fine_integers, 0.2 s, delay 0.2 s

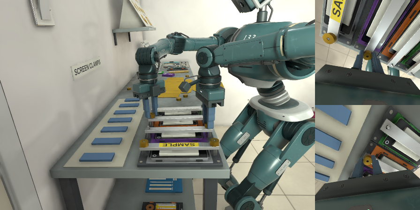R 526 85 55, 0 0 -100, -90 -43 0, 23. L 368 233 56, 0 -1 -100, -6 -100 1, 23. Base. Camera 639 795 343, -18 -92 -34, -97 22 -7
52566,8480,5494,26587,-16723,1,2344,36767,23297,5581,31285,-879,-9,2344,0,0,0

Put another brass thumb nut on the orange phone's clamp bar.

52557,8475,5290,18834,-25113,29,1349,36633,23293,5474,28856,-12131,-2,1350,-5,0,-1
